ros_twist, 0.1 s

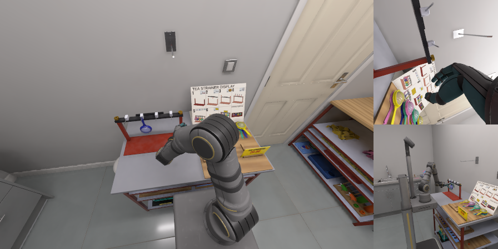R 469 96 1010, 46 -60 -65, 79 -5 61, 28, tips 13 19 104, 18 60 105, 4 60 105. Base. Head -8 47. Camera 18 148 1554, 68 -10 -73, -14 -99 0

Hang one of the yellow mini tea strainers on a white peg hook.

twist: {linear: {x: 0.029, y: -0.192, z: -0.016}, angular: {x: 0.86, y: 0.03, z: -1.07}}
gripper: {position: 0.028}
thumb: {thumb_x: 0.000, thumb_y: 0.000, thumb_z: 0.000}
index: {index_x: 0.000, index_y: 0.000, index_z: 0.000}
middle: {middle_x: 0.000, middle_y: 0.000, middle_z: 0.000}
cmd_vel: {linear: {x: 0.000, y: 0.000}, angular: {z: 0.00}}
head: {pan: 0.00, tilt: 0.00}
